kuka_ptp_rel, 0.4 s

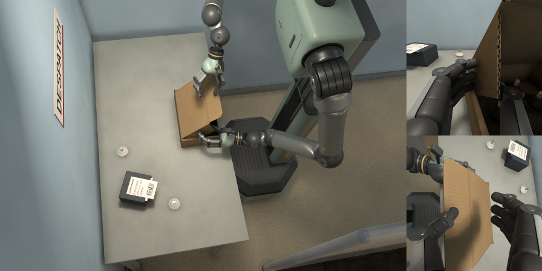R joints 40 38 -60 131 -69 -37 149, 385 10 1049, 23 54 -81, 96 0 28, 55, tips 0 -36 145, 23 36 147, 0 36 147, -23 37 146. L joints -18 28 -49 89 42 20 114, 422 133 890, 96 -26 -6, -27 -96 0, 0, tips 0 12 144, 23 -3 146, 0 -3 144, -23 -4 146. Torso joints 906. Base. Camera 614 762 2304, -13 -40 -91, -98 16 7

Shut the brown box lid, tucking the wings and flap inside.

R: PTP_REL {A1 -6.98, A2 1.45, A3 -1.45, A4 -1.78, A5 8.54, A6 -3.93, A7 -10.10}
R: GRIP(55.8)
R: SET_index({index_x 0.0, index_y -1.0, index_z 0.0})
